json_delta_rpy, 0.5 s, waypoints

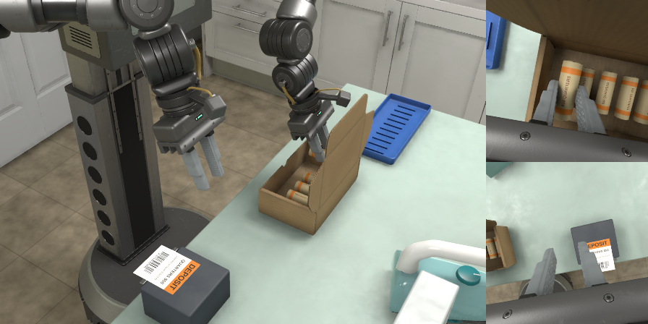R 568 -366 274, 34 2 -94, 7 -100 0, 30. L 570 23 84, 33 16 -93, 6 -99 -14, 24. Base. Camera 1031 -893 863, -47 62 -62, 80 60 0

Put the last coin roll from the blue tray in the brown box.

{"right": {"position": {"x": 0.6, "y": 0.7, "z": 0.0}, "rotation": {"roll": -0.1, "pitch": 0.0, "yaw": 0.0}}, "left": {"position": {"x": 0.6, "y": 8.4, "z": -57.1}, "rotation": {"roll": -0.1, "pitch": 0.1, "yaw": 0.0}, "grip": 0.36}, "base": {"forward": -0.1, "left": 0.0, "turn_left": 0.0}}
